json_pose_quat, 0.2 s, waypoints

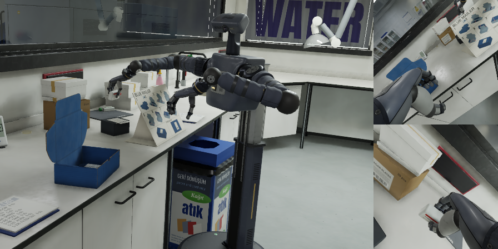R 449 -601 187, 9 -11 -99, 66 -74 14, 21, tips 16 28 124, 21 64 125, 4 63 125, -13 62 121, -28 84 109. L 470 233 252, 10 -15 -98, -56 81 -18, 54, tips 15 -12 124, 21 -81 126, 4 -82 126, -12 -82 122, -28 -84 109. Base. Camera 1342 1731 622, -50 -83 -23, -86 50 6
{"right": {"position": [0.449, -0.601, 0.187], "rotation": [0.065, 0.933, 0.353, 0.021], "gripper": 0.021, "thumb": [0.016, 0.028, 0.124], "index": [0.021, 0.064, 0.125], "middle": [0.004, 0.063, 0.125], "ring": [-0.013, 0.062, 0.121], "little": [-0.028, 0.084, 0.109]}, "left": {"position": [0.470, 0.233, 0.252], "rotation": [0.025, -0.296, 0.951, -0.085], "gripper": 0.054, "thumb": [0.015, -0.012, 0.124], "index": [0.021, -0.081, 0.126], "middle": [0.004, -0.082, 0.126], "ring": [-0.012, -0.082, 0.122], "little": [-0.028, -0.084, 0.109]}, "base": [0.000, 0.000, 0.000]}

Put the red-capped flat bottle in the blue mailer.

{"right": {"position": [0.468, -0.543, 0.191], "rotation": [0.047, 0.905, 0.422, 0.020], "gripper": 0.006, "thumb": [0.014, 0.048, 0.118], "index": [0.020, 0.051, 0.121], "middle": [0.004, 0.058, 0.123], "ring": [-0.012, 0.059, 0.120], "little": [-0.027, 0.083, 0.109]}, "left": {"index": [0.021, -0.081, 0.125], "ring": [-0.012, -0.082, 0.121]}}
